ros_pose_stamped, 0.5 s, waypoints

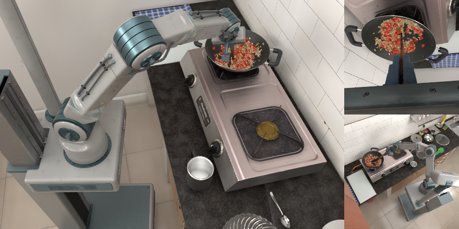R 574 334 334, 24 53 -81, -97 14 -19, 5. Base. Camera 353 -588 1100, 0 61 -79, 100 -1 -1
pose: {position: {x: 0.5744, y: 0.3345, z: 0.3340}, orientation: {x: -0.644, y: 0.701, z: 0.121, w: 0.283}}
gripper: {position: 0.0045}
base: {forward: 0.0000, left: 0.0000, turn_left: 0.000}

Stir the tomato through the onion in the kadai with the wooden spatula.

pose: {position: {x: 0.5317, y: 0.3969, z: 0.3763}, orientation: {x: -0.483, y: 0.821, z: 0.076, w: 0.294}}
gripper: {position: 0.0000}
base: {forward: -0.0001, left: 0.0000, turn_left: 0.000}
